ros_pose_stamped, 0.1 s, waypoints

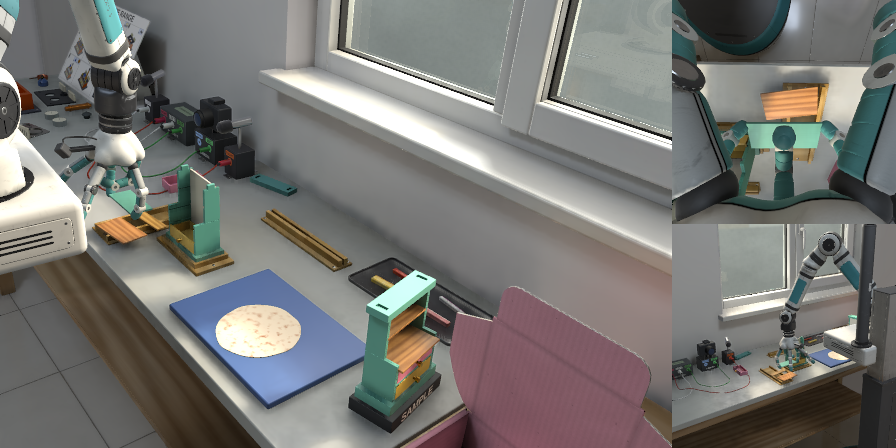R 333 284 860, -10 0 -100, 77 63 -8, 117, tips 0 -120 127, 111 -36 130, 36 45 147, 13 -17 94, -53 -20 147. Base. Camera -51 -873 1461, 56 68 -47, 80 -60 7
pose: {position: {x: 0.3332, y: 0.2842, z: 0.8601}, orientation: {x: -0.427, y: -0.903, z: 0.022, w: 0.043}}
gripper: {position: 0.1170}
thumb: {thumb_x: 0.0000, thumb_y: -0.1204, thumb_z: 0.1268}
index: {index_x: 0.1107, index_y: -0.0359, index_z: 0.1300}
middle: {middle_x: 0.0356, middle_y: 0.0453, middle_z: 0.1474}
ring: {ring_x: 0.0127, ring_y: -0.0174, ring_z: 0.0935}
little: {little_x: -0.0530, little_y: -0.0197, little_z: 0.1471}
base: {forward: 0.0000, left: 0.0000, turn_left: 0.000}

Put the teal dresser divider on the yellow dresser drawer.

pose: {position: {x: 0.3312, y: 0.2346, z: 0.8486}, orientation: {x: -0.419, y: -0.906, z: 0.025, w: 0.044}}
gripper: {position: 0.1027}
thumb: {thumb_x: 0.0000, thumb_y: -0.1220, thumb_z: 0.1250}
index: {index_x: 0.1110, index_y: -0.0360, index_z: 0.1297}
middle: {middle_x: 0.0233, middle_y: 0.0338, middle_z: 0.1457}
ring: {ring_x: 0.0127, ring_y: -0.0174, ring_z: 0.0933}
little: {little_x: -0.0382, little_y: -0.0108, little_z: 0.1445}
base: {forward: 0.0006, left: 0.0000, turn_left: 0.000}
